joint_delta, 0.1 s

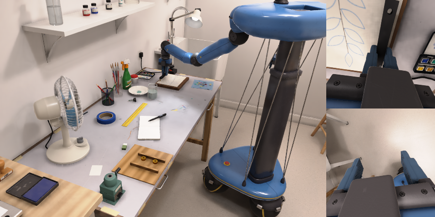R joints 34 -9 139 0 -105 22, 364 -410 861, 36 -24 -90, -80 -57 -16, 80. L joints 21 46 54 0 -101 114, 646 433 823, 0 0 -100, 71 70 0, 17. Torso joints 584. Base. Camera -1271 1244 1660, 81 -34 -48, -38 -93 2

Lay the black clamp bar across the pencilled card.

L500513472500515497483 B500500500
